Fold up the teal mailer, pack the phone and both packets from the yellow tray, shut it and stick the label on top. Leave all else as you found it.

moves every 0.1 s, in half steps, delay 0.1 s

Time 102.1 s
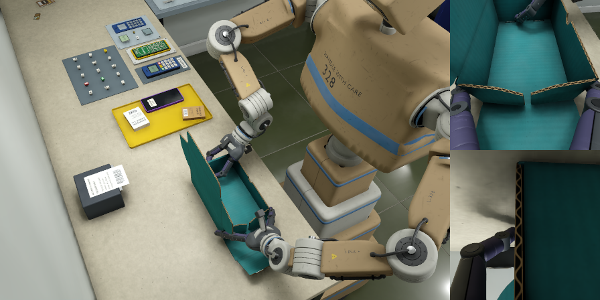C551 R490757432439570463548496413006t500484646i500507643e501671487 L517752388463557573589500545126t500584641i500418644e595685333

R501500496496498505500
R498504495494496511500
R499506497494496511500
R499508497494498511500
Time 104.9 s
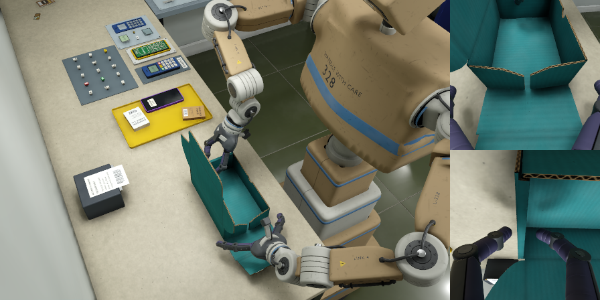C551 R492743433466592480546498411032t500475647i500523646e497654493 L521750380463557573589500545126t500594633i500405634e600683330

R507450505504498472500i500501500 L512492479i500501500
R503478503
hold
hold
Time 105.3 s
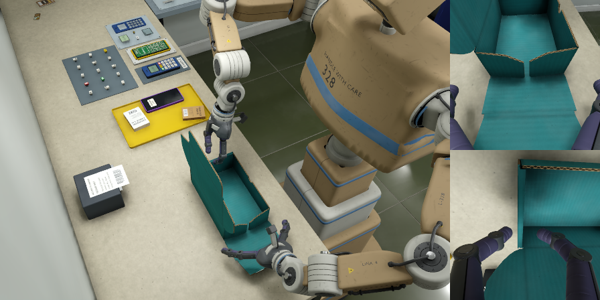C551 R493735434481597483547493412033t500475647i500524647e497651495 L523749376463557573589500545126t500594634i500407634e601682329

hold
hold
R500500504
R500500506 L502498505
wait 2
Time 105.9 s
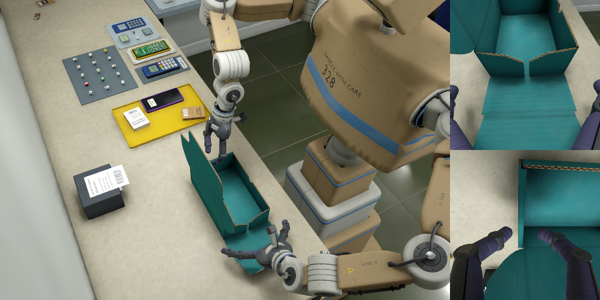C551 R493736434481597483547493412033t500475647i500524647e497651496 L523749376463557573589500545126t500594634i500407634e601682329

hold
Lt500497503i500507506
Lt500488508i500520510
Lt500492506i500520510
Lt500489507i500521508
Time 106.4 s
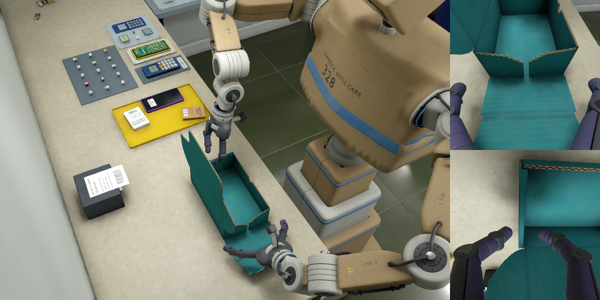C551 R493736434481597483547493412033t500475647i500524647e497651496 L523750376463557573589500545126t500585640i500422643e601682329

Lt500487507i500521506
Lt500486507i500522505
Lt500486506i500522503
Lt500486505i500522501
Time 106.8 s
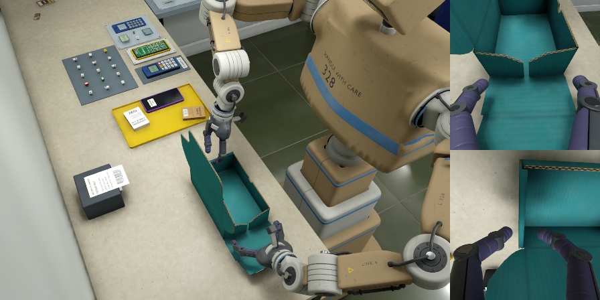C551 R493736434481597483547493412033t500475647i500524647e497651496 L523750376463557573589500545110t500572647i500445649e601682329

Lt500487504i500522500
Lt500490503i500518499
Lt500492501i500513497
Li500508497
